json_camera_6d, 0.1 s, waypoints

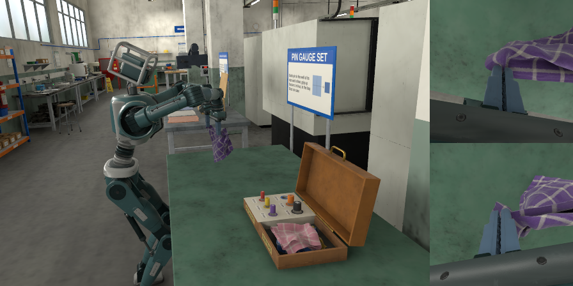R 20 -56 1821, 5 97 26, -36 -22 91, 2. L -42 -109 2000, 5 97 23, 23 21 -95, 2. Base. Camera 634, -5 -96 -26
{"right": {"position": [0.020, -0.056, 1.821], "rotation": [-0.932, 0.138, -0.334, -0.358, -0.223, 0.907], "gripper": 0.002}, "left": {"position": [-0.042, -0.109, 2.000], "rotation": [0.972, -0.096, 0.214, 0.230, 0.212, -0.950], "gripper": 0.002}, "base": [0.000, 0.000, 0.000]}

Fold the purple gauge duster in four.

{"right": {"position": [0.008, -0.082, 1.804], "rotation": [-0.959, 0.118, -0.259, -0.280, -0.227, 0.933], "gripper": 0.001}, "left": {"position": [-0.038, -0.134, 1.991], "rotation": [0.980, -0.087, 0.176, 0.193, 0.251, -0.948], "gripper": 0.001}, "base": [0.000, 0.000, 0.000]}
